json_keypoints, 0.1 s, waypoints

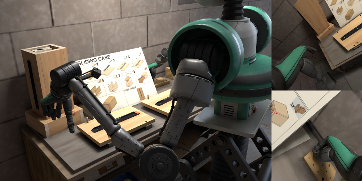R 596 -432 876, 1 0 -100, 98 18 1, 0, tips 15 39 125, 24 53 126, 6 53 125, -10 40 63, -21 40 57. L 397 401 1041, 0 0 -100, -97 26 0, 96, tips 15 12 123, 24 -105 124, 7 -106 126, -10 -40 66, -21 -39 59. Base. Camera -230 867 1454, 54 -75 -38, -82 -58 -3
{"right": {"points": [595.6, -431.4, 995.7, 586.5, -433.4, 875.7, 606.2, -429.9, 875.8], "thumb": [14.8, 39.2, 124.6], "index": [24.4, 52.6, 126.1], "middle": [5.9, 52.5, 125.4], "ring": [-10.1, 40.2, 62.8], "little": [-21.4, 39.6, 56.8]}, "left": {"points": [396.5, 401.1, 1161.2, 340.8, 415.9, 1041.1, 452.8, 385.7, 1041.4], "thumb": [14.5, 11.9, 123.1], "index": [23.8, -105.4, 124.4], "middle": [6.6, -106.0, 125.6], "ring": [-9.9, -40.0, 66.0], "little": [-21.5, -38.7, 59.5]}, "base": [0.0, 0.0, 0.000]}

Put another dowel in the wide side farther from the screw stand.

{"right": {"points": [596.2, -431.5, 1025.0, 586.2, -433.2, 905.0, 605.8, -429.5, 905.0], "thumb": [15.8, 44.3, 123.6], "index": [23.3, 49.2, 125.0], "middle": [5.9, 51.0, 124.8], "ring": [-10.0, 41.4, 61.7], "little": [-21.4, 40.0, 55.9]}, "left": {"points": [396.8, 400.6, 1161.3, 341.2, 415.4, 1041.1, 453.1, 385.1, 1041.4], "thumb": [14.6, 11.9, 123.1], "index": [23.1, -106.2, 124.6], "middle": [6.7, -106.2, 125.5], "little": [-21.2, -38.6, 59.4]}, "base": [-0.1, -0.4, 0.000]}
